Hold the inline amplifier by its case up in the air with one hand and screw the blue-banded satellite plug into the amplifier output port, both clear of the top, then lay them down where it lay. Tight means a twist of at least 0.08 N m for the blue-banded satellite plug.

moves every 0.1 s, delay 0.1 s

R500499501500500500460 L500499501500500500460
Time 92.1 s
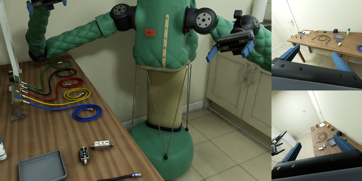C527 R425526475533523409407521471110e359604597 L575562437442529423432534564110e703616522

R502500498501502500460 L498499501500500500460
R505503492503504501460 L496501501500501500460
R510508483506507502460 L491504500501501500460
R516514472510511503471 L487508499502501499472
R522519463513515504500 L482511497502502499500
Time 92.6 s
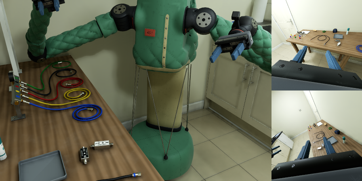C527 R428529469526529408404521480035e360603591 L572564437442529424432534565055e701616521

R527523457516518504500 L479513497502503499500
R530526455517520503500 L477514497503503499500
R529526457517520502500 L477514498503503499500
R529527459517519500500 L476514498503503499500
R530527460517519499500 L476514498503503498500
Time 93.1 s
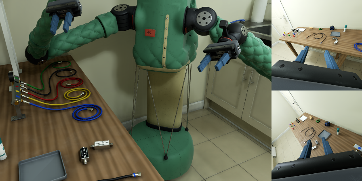C527 R442543445495556417403517518035e372594558 L560572435439534429436532570055e693621512

R532530459517519498500e535468448 L475513498503503498500
R532531461517519497500e523447461 L475513498503503499500
R530531464516519495500e521440467 L475513499503503499500
R532533464516519494500e531446464 L475514499502503499500e477512486
R533534465515518493500e540464462 L476514497502503499500
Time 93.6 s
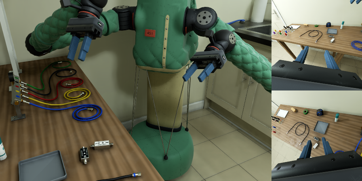C527 R458560423475579444417512554035e387573533 L548580433436540434441529575055e682627505

R535536466514517492500e545475462 L476514497503503498500
R535538466513517491500 L475515497503503498500
R535536467512517490500 L475513498503502498500
R536538469511517489500e554505467 L476513498503502499500
R537539468510517488500e557504468 L475513498502503499500
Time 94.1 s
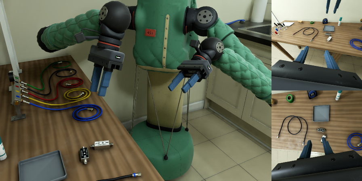C527 R476580404475593474439506579035e410563514 L535589431435545439445527579055e671632499

R536537469509517488500e559514472 L476514498502503498500e478509491
R539540469509516487500 L475514498503503498500
R536538471507515488500 L476513498503503498500
R534540474506514489500 L475515498503503498500
R527537478504512491500 L478511497502502499500
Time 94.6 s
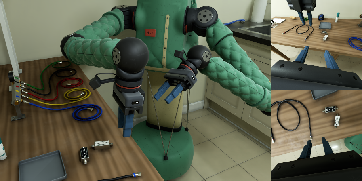C527 R496601387491599495466501594035e438568501 L522597429433550445450525583055e660636494

R520534484502509493500 L480510498502502499500
R512528492501505495500 L485508500501502499500
R506521497500502497500 L489505500501501499500
R501513500 L494502501
R500507501 L497499501
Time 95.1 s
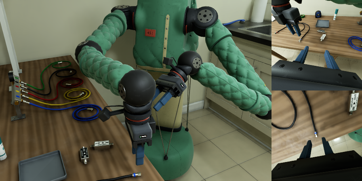C527 R503616380500600500478500597035e453575497 L514602428433553449453523585055e652639491

hold
hold
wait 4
R499497503 L499497502
R498496504 L499496503
hold
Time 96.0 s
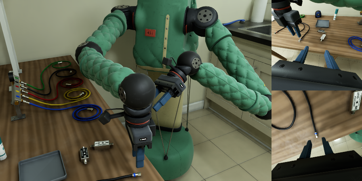C527 R503618380500600500478500597035e453576497 L514602428433553449453523585055e651639490

R499498502 L499498502
hold
hold
R499502502500501500500
R499508501
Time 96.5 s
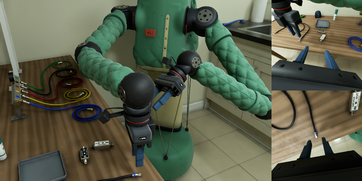C527 R503617381500600500477500597035e453576497 L513602428433553449453523585055e651639490

R499516500500501499500
R499522499500502499500
R499523500
R499520501500501500500
R499514501
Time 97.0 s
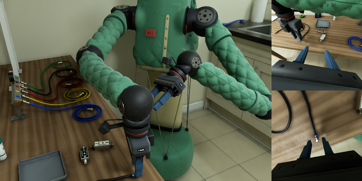C527 R503627380500600500480500598035e454580497 L513602428433553449453523585055e651639490

R500509501
R500505502
R500502502
hold
R499501502500500500465
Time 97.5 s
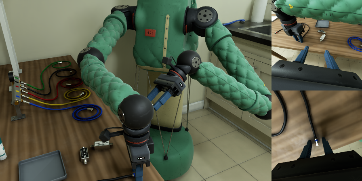C527 R503632380500600500480500598035e454582498 L513602428433553449453523585055e651639490

hold
hold
R500501502
hold
hold
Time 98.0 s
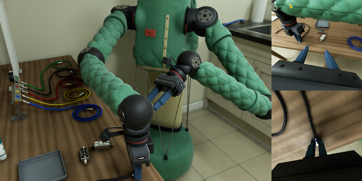C527 R503632380500600500480500598012e455582498 L513602428433553449453523585055e651639490

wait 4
R500497502
R500491502
R499481502
R497473501
R492467500 L499498502
R485467498 L497499500500501499500
